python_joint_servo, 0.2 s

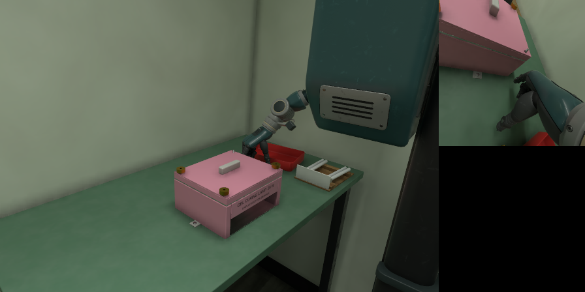R joints 60 70 -98 93 115 -27 -60, 456 -283 852, 0 0 -100, 55 84 0, 71, tips 15 -12 123, 15 106 124, 6 42 77, -10 39 69, -21 38 62. Torso joints 807. Camera -114 592 1322, 60 -71 -36, -76 -65 3
arm.servo_j([1.040, 1.230, -1.707, 1.627, 2.009, -0.466, -1.046])
arm.gripper.move(0.071)
arm.move_thumb(0.015, -0.012, 0.123)
arm.move_index(0.015, 0.106, 0.124)
arm.move_middle(0.006, 0.042, 0.077)
arm.move_ring(-0.010, 0.039, 0.069)
arm.move_little(-0.021, 0.038, 0.062)
torso.move(0.807)

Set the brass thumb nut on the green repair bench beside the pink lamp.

arm.gripper.move(0.069)
arm.move_thumb(0.015, -0.011, 0.124)
arm.move_index(0.015, 0.100, 0.126)
arm.move_middle(0.006, 0.043, 0.075)
arm.move_ring(-0.010, 0.040, 0.066)
arm.move_little(-0.021, 0.039, 0.059)
